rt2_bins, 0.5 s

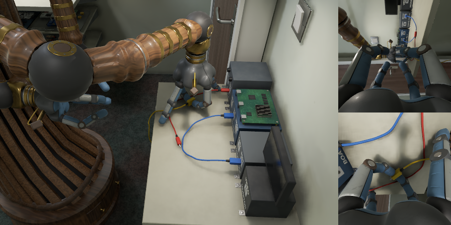R 677 56 14, 0 0 -100, -85 52 0, 5, tips 0 -12 162, 130 0 170, 2 13 162, -124 0 174. L 464 -144 138, 96 27 -3, 17 -69 -71, 48, tips 0 34 178, 33 0 179, 0 -34 179, -33 0 179. Camera 832 -670 679, -22 69 -69, 95 31 0

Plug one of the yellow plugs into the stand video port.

0 128 128 131 128 128 128 255 128 128 128 128 128 128 128 128 128 128 128 128 128 128 128 128 128 128 193 128 128 128 128 128 128 128 128 128 128 128 128
